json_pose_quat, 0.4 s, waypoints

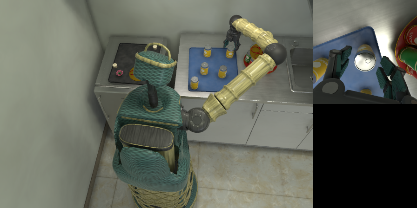R 819 -376 99, 0 0 -100, -49 -87 0, 72. Base. Camera -691 -262 1602, 52 18 -83, 21 -98 -8
{"arm": {"position": [0.819, -0.376, 0.099], "rotation": [0.001, 0.968, -0.252, -0.001], "gripper": 0.072}, "base": [0.000, 0.000, 0.000]}

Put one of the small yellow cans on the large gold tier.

{"arm": {"position": [0.819, -0.376, 0.085], "rotation": [0.001, 0.968, -0.252, -0.002], "gripper": 0.026}}
